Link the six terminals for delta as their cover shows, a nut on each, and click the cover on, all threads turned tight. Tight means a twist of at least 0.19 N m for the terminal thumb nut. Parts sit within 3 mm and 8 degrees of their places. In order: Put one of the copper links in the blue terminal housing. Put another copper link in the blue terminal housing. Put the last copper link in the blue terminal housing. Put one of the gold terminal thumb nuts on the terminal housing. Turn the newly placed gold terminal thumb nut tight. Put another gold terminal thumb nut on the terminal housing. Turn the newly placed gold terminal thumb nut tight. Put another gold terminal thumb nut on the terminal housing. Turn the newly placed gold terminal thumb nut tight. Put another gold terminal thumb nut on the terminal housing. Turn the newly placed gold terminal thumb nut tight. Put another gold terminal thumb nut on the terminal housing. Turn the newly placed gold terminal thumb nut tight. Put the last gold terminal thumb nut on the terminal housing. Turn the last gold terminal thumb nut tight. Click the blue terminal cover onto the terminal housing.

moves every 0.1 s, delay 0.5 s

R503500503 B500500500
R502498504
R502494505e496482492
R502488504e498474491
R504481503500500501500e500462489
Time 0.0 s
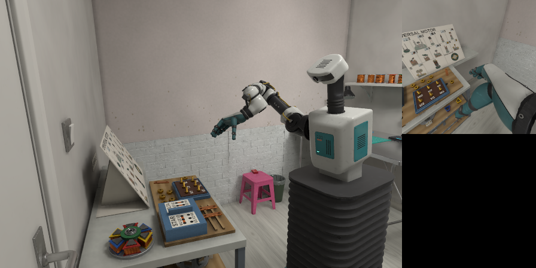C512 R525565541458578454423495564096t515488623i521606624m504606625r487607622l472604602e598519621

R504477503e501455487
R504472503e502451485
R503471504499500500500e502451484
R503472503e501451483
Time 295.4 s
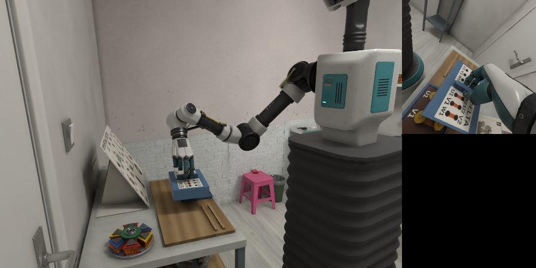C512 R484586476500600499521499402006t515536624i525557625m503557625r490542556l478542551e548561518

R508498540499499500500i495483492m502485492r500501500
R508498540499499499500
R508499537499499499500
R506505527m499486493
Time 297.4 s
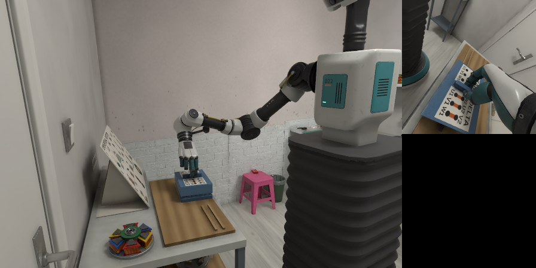C512 R488595500499600496523496403006t515537624i522557625m507557625r490543556l478542551e556556544

R501500500
R501503499i499483493
R501505499
R501507499
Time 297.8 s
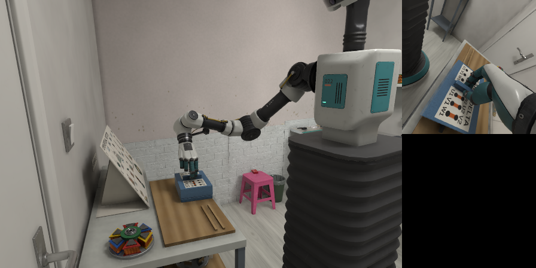C512 R488596499499600496523496403006t515537624i522558625m507557625r490543556l478542551e556557543

R502509500
R502512500
R502514500t503532485i495485494
R502516500
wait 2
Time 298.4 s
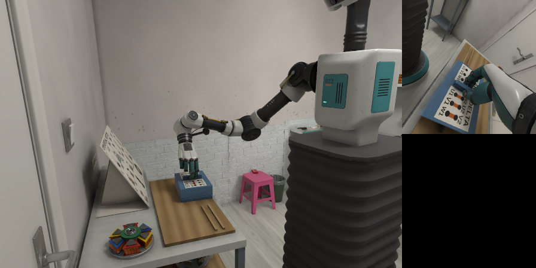C512 R488597499498600496522496403006t516536624i526557625m508557625r490543556l478542551e556557542

R502512499
R502508499
R502505499
R502501499
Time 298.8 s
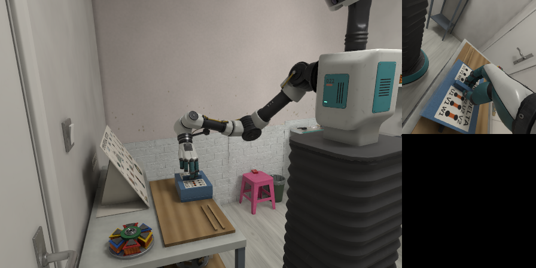C512 R488597499497600496523497403005t516537624i525557625m508557625r490543556l478542551e556557542

R502498499
R502495499
R502495499
R502495499
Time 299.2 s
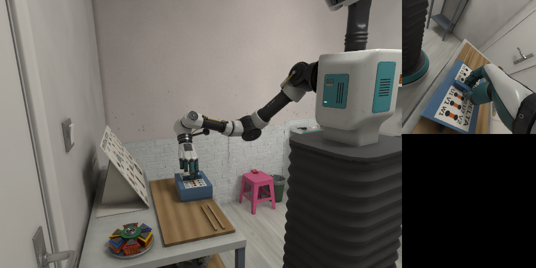C512 R488597499498600496523497403006t516537624i525557625m508557625r490543556l478542551e556557542

hold
hold
R502497499
R502499499t502524489i497488495m498489494
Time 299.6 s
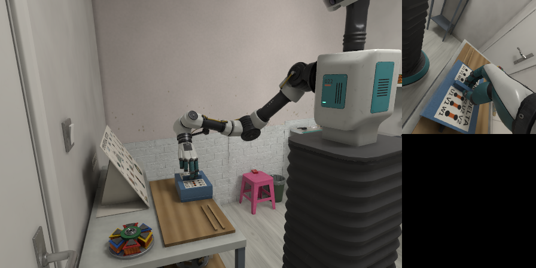C512 R488597499499600496522496403006t516537624i525558625m508558625r490543556l478542551e556557543

Rt501509497i499496498m499496498
R502499499t500499500i500501500m500501500
Rt500497500i500504500m501503500
R502498500t500496500i500505500m501505500
R502493500t500486500i500514500m500514500r500499502l501498502
R502487500t500493500i499506500m499506500r500498506l500499503
R503479498500500502500t499485500i499514500m499514500l501498506
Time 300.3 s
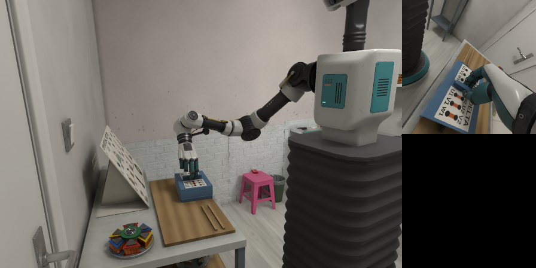C512 R488597499499600496523496403007t516536624i525558625m507558625r490543556l478542551e556557543

R507475495500500506500t499496500i499503500m499504500r500499503l500499504
R517474489501501513500t499486500i500514500m499515500r500500502
R527477483501501519500t500478500i500522500m499522500r500500502l500500502
R536479477501501525500t501474500i500528500m500530500
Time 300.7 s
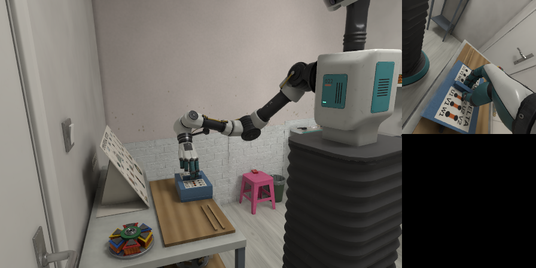C512 R488596499499600496523496403020t516530624i525564625m508564625r490542557l478542551e556556543

R540479474500500529500t501480499r500500502
R540480472499499528500t500488498r500500502l500500501
R535481473499499525500i500503499r500500502
R524486479499499518500m500501500
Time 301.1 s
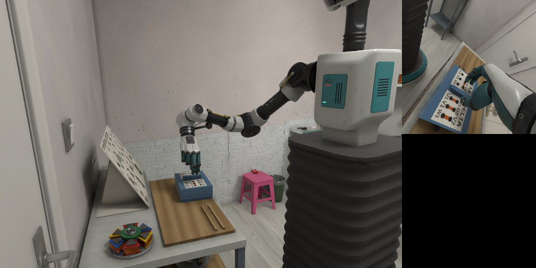C512 R490588498491600496522499403043t515518625i524575625m507576625r490540562l478540556e559553550

R512492488500500510500l501500501
hold
hold
hold
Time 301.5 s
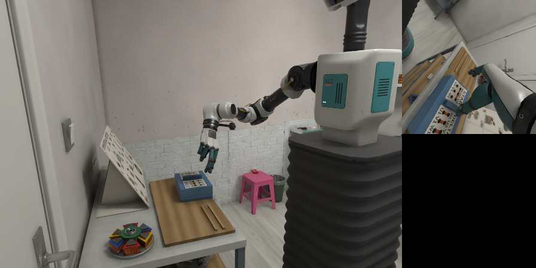C512 R503580489457590498520507402096t515490624i524602625m507605625r490540565l478540558e572543568

hold
hold
R500499497l500499500
R499500496
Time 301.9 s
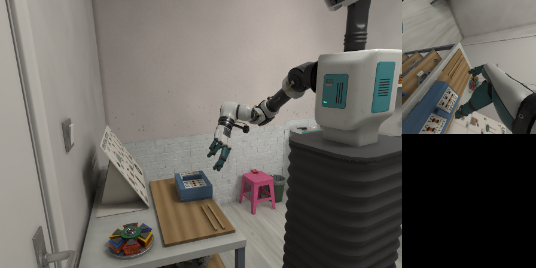C512 R509576485442582497519510402096t515488623i524605625m507606625r490541566l479540559e579546569

hold
hold
R500499498500500500500
hold
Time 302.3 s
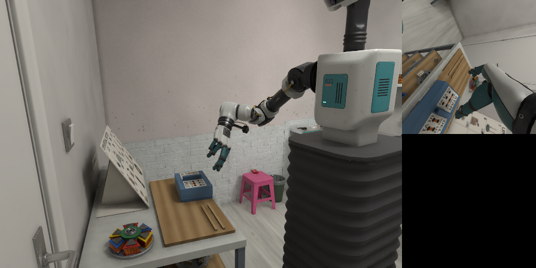C512 R509576485443582497519510402096t515488623i524605625m507606625r490541566l479540559e579546569

hold
hold
hold
hold
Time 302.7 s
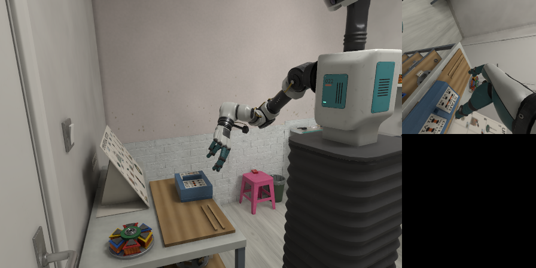C512 R509576484443582497519510402096t515488623i524605625m507606625r490541566l479539559e580548567

hold
hold
hold
hold
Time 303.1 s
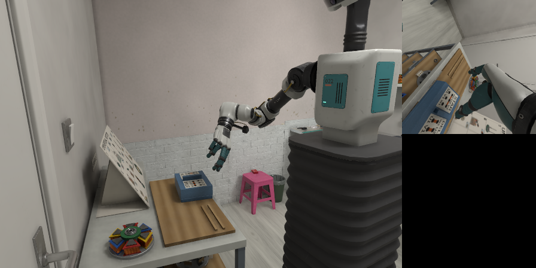C512 R509576484443582497519510402096t515488623i524605625m507606625r490540566l479539559e579548568

hold
hold
hold
hold
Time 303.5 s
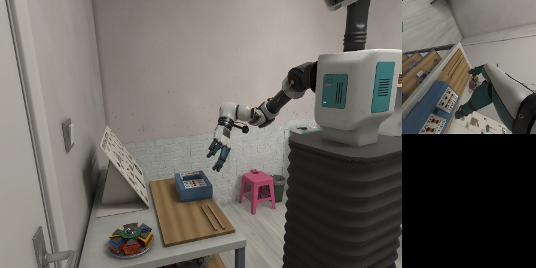C512 R509576484443582497519510402096t515488623i524605625m507606625r490540566l479539559e580548568

done
